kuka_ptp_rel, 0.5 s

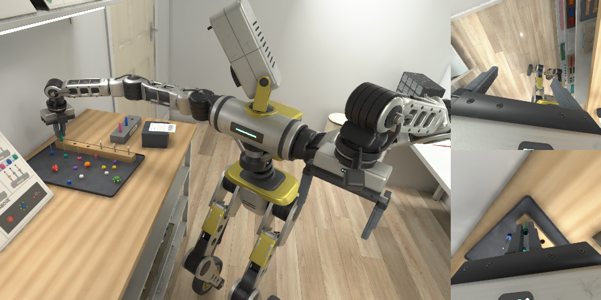R joints 73 83 -76 42 -97 81 -126, 301 -756 68, -2 -16 -99, -100 9 0, 11. L joints -15 133 35 86 132 -104 21, 384 348 374, 0 0 -100, 0 -100 0, 110. Torso joints 348. Base. Camera 859 404 742, -72 -46 -52, -58 81 10

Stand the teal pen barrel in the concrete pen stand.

R: PTP_REL {A1 6.85, A2 1.90, A3 3.81, A4 2.72, A5 -6.93, A6 8.17, A7 -0.15}
R: GRIP(8.0)
L: PTP_REL {A1 0.07, A2 -0.04, A3 -0.01, A4 0.05, A5 -0.01, A6 -0.01, A7 0.02}
